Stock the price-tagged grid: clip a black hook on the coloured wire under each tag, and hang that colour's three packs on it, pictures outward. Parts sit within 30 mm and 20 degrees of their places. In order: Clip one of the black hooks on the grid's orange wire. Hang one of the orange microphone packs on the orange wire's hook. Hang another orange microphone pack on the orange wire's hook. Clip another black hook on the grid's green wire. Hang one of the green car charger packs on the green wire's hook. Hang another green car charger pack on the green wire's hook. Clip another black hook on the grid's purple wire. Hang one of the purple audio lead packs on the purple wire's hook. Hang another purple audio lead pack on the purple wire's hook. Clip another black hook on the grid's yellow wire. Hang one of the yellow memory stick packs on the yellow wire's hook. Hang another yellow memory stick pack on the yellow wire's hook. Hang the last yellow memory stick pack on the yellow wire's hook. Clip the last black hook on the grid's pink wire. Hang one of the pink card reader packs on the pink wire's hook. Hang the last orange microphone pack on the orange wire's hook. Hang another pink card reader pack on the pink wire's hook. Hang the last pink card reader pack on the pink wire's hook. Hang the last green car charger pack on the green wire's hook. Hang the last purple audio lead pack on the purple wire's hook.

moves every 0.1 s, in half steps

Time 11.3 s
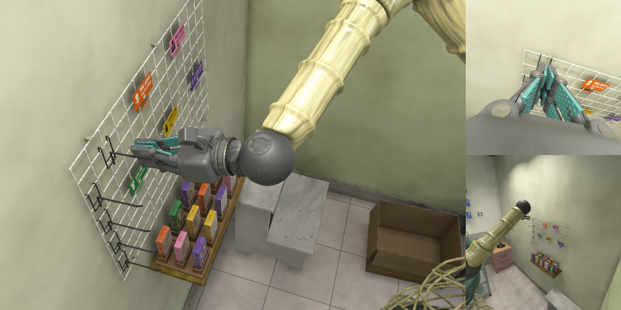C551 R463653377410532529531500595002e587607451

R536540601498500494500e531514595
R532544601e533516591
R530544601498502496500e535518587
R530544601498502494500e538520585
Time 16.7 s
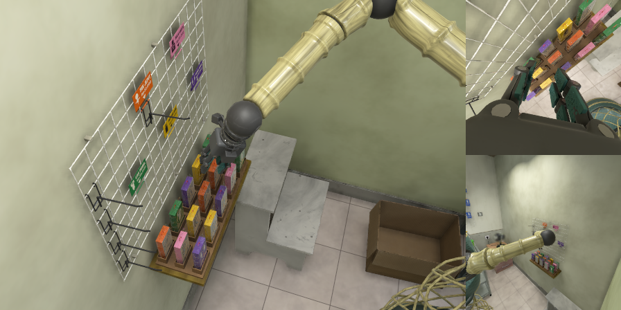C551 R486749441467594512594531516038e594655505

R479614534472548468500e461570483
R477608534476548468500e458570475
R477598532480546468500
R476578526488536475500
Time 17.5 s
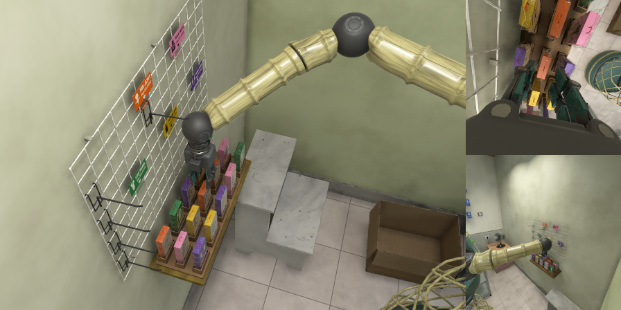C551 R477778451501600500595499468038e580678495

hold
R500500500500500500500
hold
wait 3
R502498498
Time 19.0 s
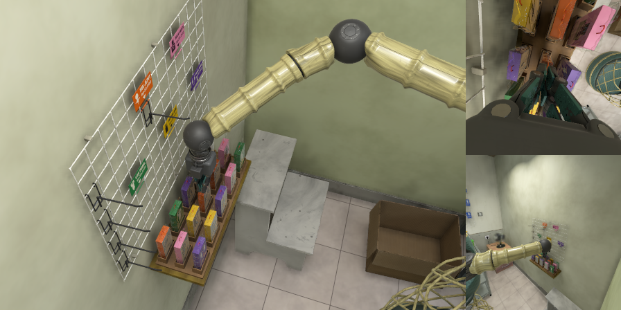C551 R477787451501600500595499468000e578682493

hold
R500496498
R500484498
R500470500
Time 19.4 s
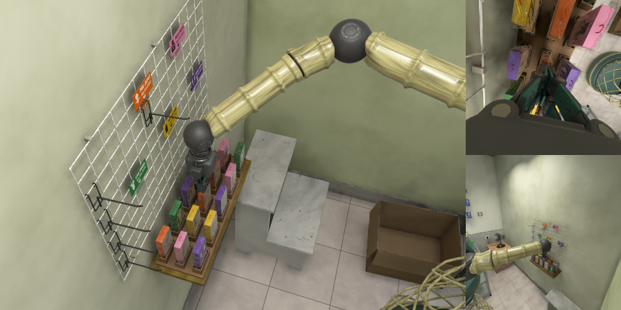C551 R477785451501600501595499469000e578681494

R500454500
R500442498500506500500
R500432496500526498500
R504428496500550496500
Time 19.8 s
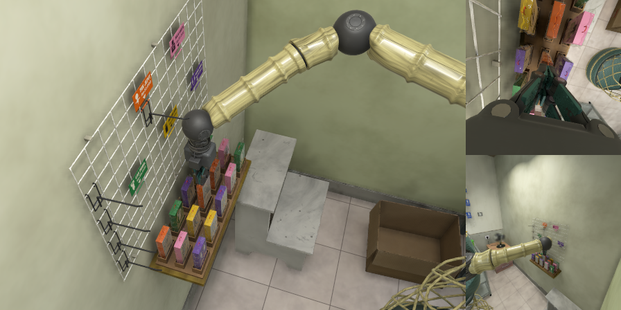C551 R477774451501600501592499460000e580675495

R504416494500568496500
R504406494500578494500
R507402490500582494500
R507404489500582494500
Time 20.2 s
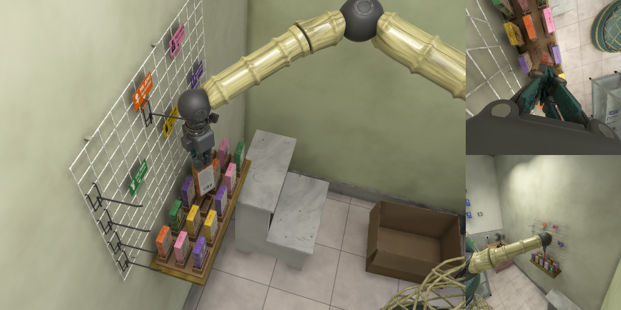C551 R478754450504600499555497417000e582663495

R509406487502582494500
R509406485502582494500
R512406479503582492500
R514408475505582492500
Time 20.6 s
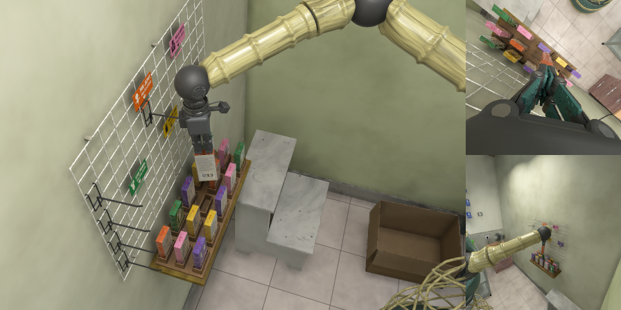C551 R480733446508600497496497400000e584651493

R516408471505582492500
R518410469505582492500
R521412466507582492500e511448483
R521414462507580492500e512446479
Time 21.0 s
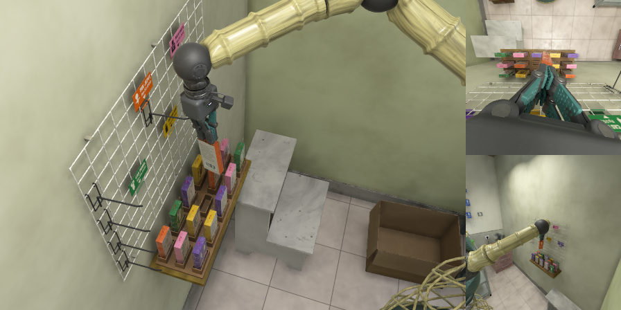C551 R484713440511599496437503422000e587638489

R522416456507582492500e512438471
R522418454509582491500e511440467
R520420449509580491500
R516422447509580493500
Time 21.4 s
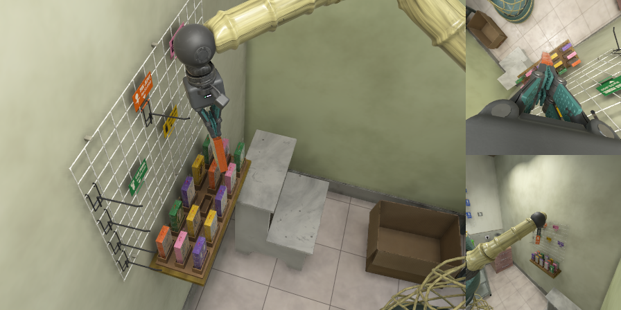C551 R489695430513599494404512474000e589625482

R504430454509576493500
R489434463509568491500
R471454482507550490500
R458474499505530492500
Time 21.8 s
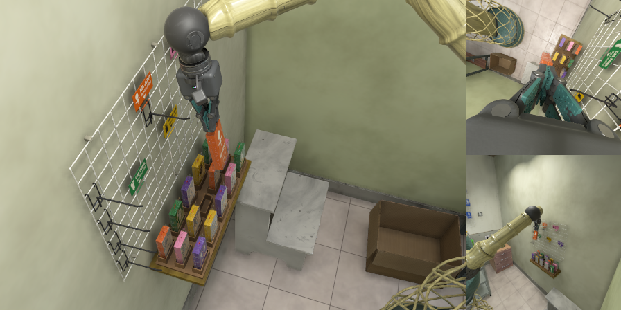C551 R488682422516598494404517520000e588616471

R463490507500516494500
R477498508
R492498505500500500500
hold
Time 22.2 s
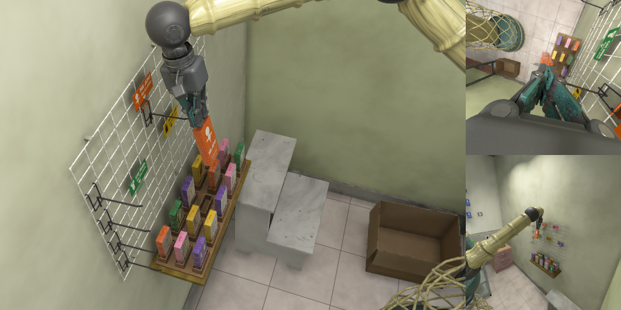C551 R481680424519598492407521531000e584619466

hold
hold
hold
hold
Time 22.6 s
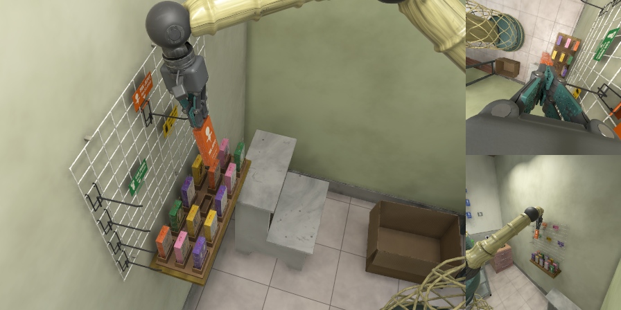C551 R481680424519598493407520530000e584619466

R500500500
R500500500
hold
hold
R490498501502500498500
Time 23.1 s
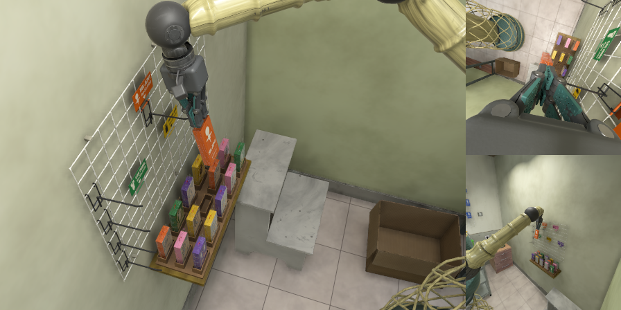C551 R481680424519598493407520530000e584619466

R482498505
R478500504
R480500504
R481498507
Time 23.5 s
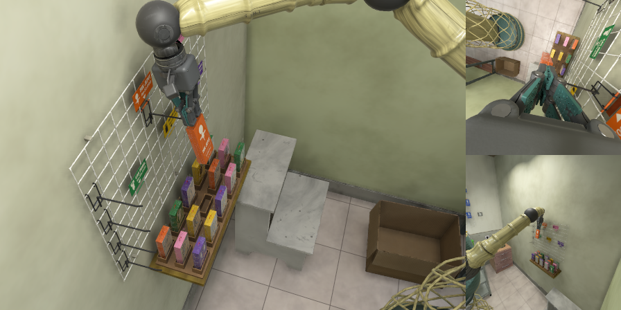C551 R476680425520598493407521531000e580621462

R484500505
R484508503502500504500
R480512504503500508500
R473508508505500514500
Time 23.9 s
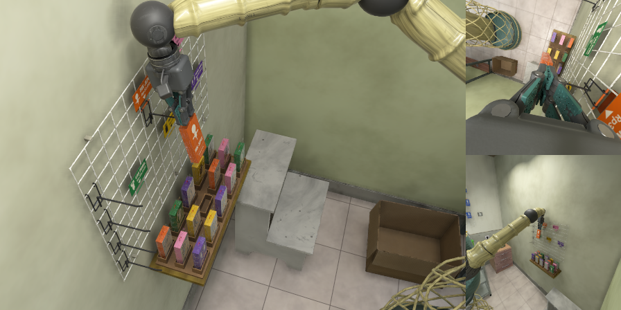C551 R472681427517598494407518531000e578623460

R467504509507500519500
R465504511508500521500
R465504509508500523500
R469502508504500520500
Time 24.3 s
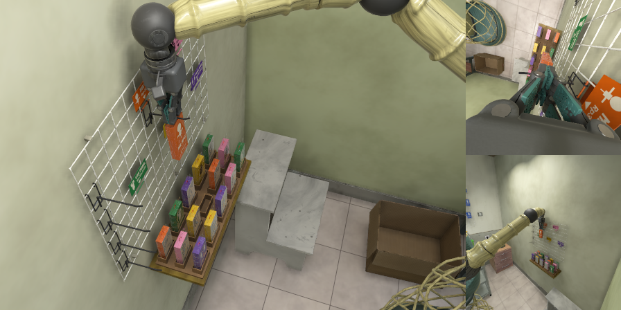C551 R464683429502600500405502531000e579622460

R479502508503500514500
R490500505
R496500500502500502500
hold
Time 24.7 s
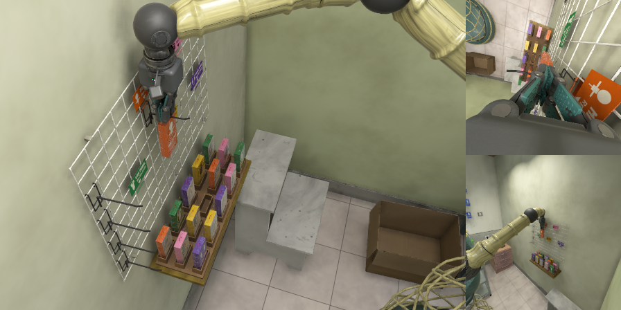C551 R461683430496600502405496531000e579622461

hold
hold
hold
R500500500500500500510
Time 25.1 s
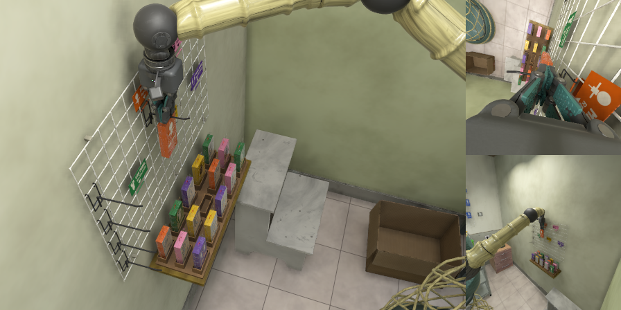C551 R461683430496600502405495531000e579622460

R500498498500500500508
R502498498
hold
R502496500
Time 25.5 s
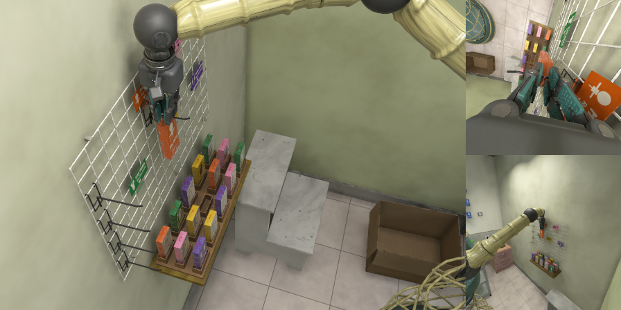C551 R461683430496600502405495531014e579621461

R500488500
R500480498
R502474496
R515472493
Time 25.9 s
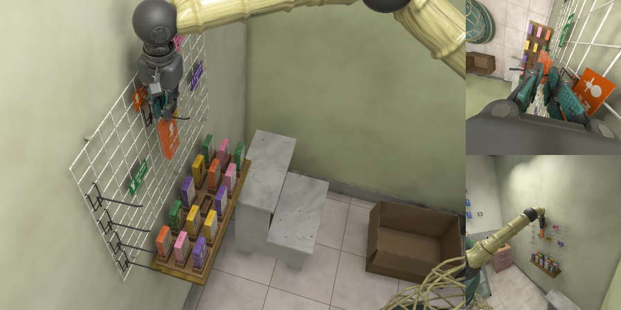C551 R461679430496600502405495531014e580620460

R533476491
R537466489502500500500
R525442490506500500500
R513428487506500500500
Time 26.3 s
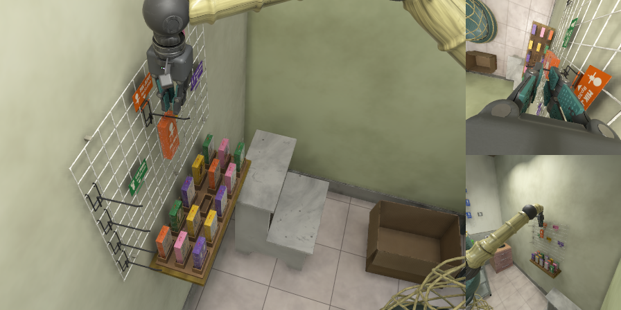C551 R468670428495600504405494531014e585614461

R507432483506500500500
R510454481506502500500
R514490477506502500500
R516532471506500500500
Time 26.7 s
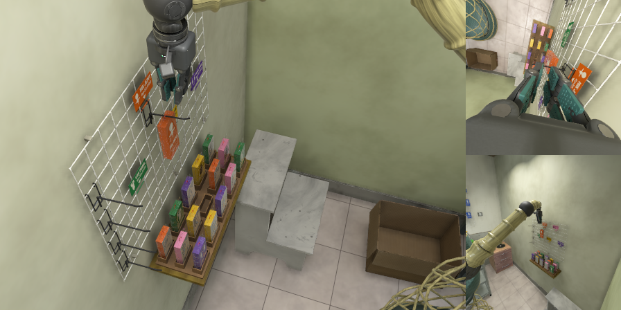C551 R470661424495600508406492532014e587609457

R517572465508500501500
R513596463510500503524
R511606465510500503500
R510610471510502501500
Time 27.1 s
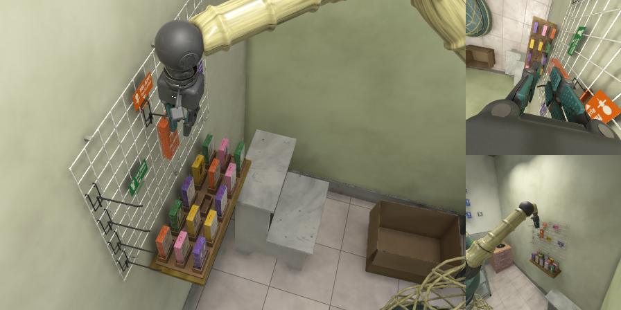C551 R473680416493599515406489531030e586609456

R508612475510502501500
R504612476510500503500
R504610474508500503500
R502612476508502501500
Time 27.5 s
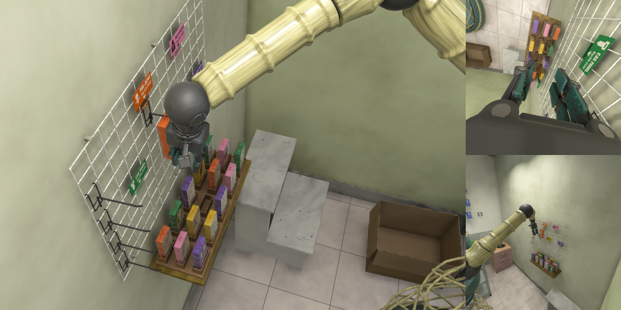C551 R474703412492597522406485531038e580615451

R498612480510502501500
R496612480510500503500
R493612481510500503500
R489612481510502503500
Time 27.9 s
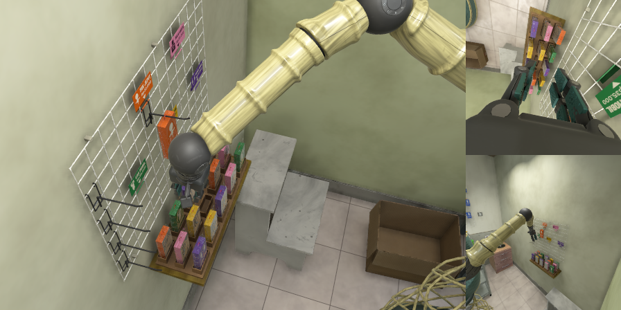C551 R473731407492595530407482531038e572624443

R485610485510502503500
R479610486508502503500
R473610490508502503500
R460604495506500502500
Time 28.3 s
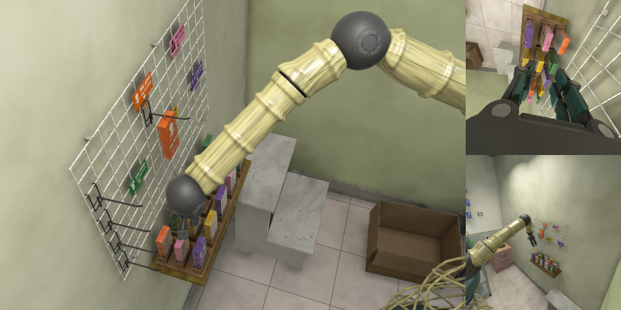C551 R468756404491592537407479531038e562639432

R446594502504500502500
R437578507
R437552511
R449530512
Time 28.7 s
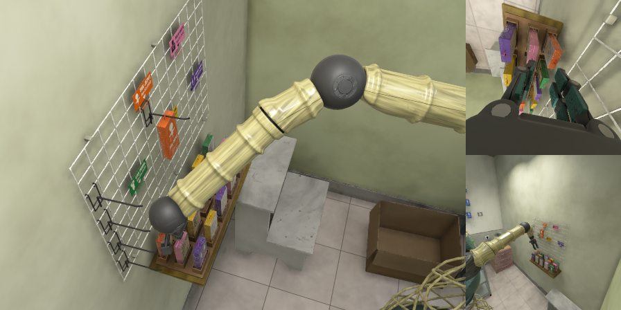C551 R456773405491592539407478531038e555660426

R467514509
R482504505
hold
R500500500
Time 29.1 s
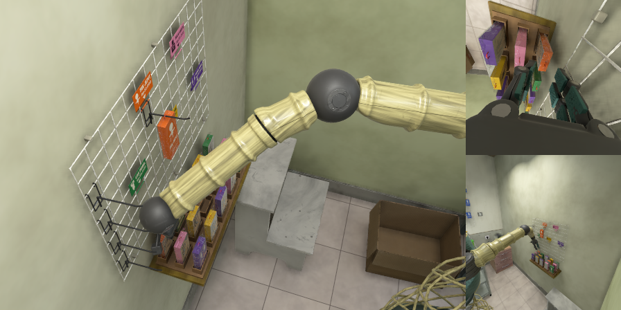C551 R451776406491592539408478531038e554665424

hold
hold
R500524502499500490494
R500548504495500482500
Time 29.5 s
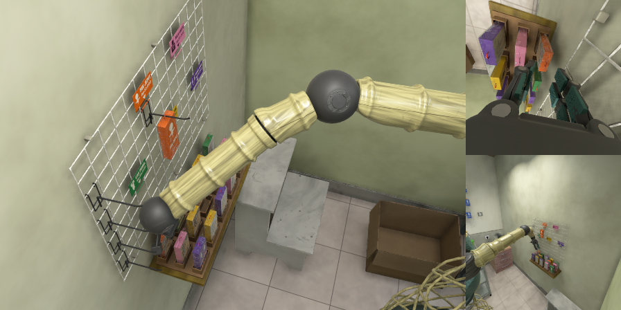C551 R451777407493592538407480531038e553668424

R500548504497500484500
R498528504499500492468
R502510500
R502500500500500500500
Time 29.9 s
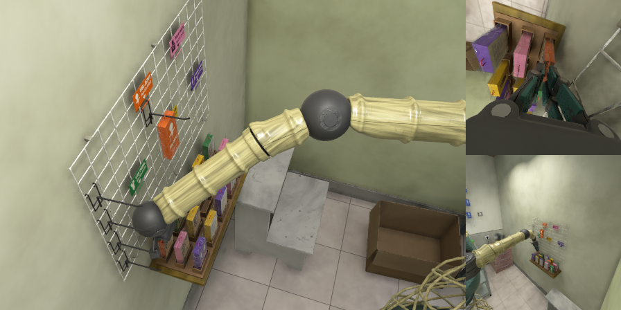C551 R451785407501593536406488531000e552678422

hold
R500500500
R500488500
R502472500
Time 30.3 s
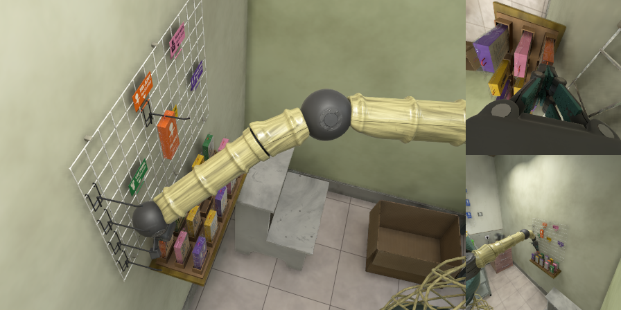C551 R451784407501593536406489531000e552678422

R504452498
R504436498
R506414498
R508394497
